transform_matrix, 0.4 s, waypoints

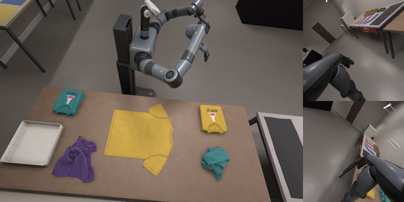R 472 -53 352, 0 0 -100, 100 0 0, 96, tips 17 -13 122, 29 106 123, 6 107 125, -18 107 121. L 507 334 312, 0 0 -100, -100 0 0, 96, tips 17 13 122, 29 -106 123, 6 -107 125, -18 -107 121. Base. Camera 219 -929 1085, -2 50 -87, 98 18 7
right matrix: 0.000 1.000 -0.003 0.472 1.000 0.000 0.000 -0.053 0.000 -0.003 -1.000 0.352; gripper: 0.096; thumb: 0.017 -0.013 0.122; index: 0.029 0.106 0.123; middle: 0.006 0.107 0.125; ring: -0.018 0.107 0.121
left matrix: 0.000 -1.000 -0.004 0.507 -1.000 0.000 -0.001 0.334 0.001 0.004 -1.000 0.312; gripper: 0.096; thumb: 0.017 0.013 0.122; index: 0.029 -0.106 0.123; middle: 0.006 -0.107 0.125; ring: -0.018 -0.107 0.121
base: 0.000 0.000 0.000

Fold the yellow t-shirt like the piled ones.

right matrix: 0.000 1.000 0.000 0.470 1.000 0.000 0.000 -0.053 0.000 0.000 -1.000 0.353
left matrix: 0.000 -1.000 -0.001 0.506 -1.000 0.000 0.000 0.334 0.000 0.001 -1.000 0.313
base: 0.003 0.000 -0.041
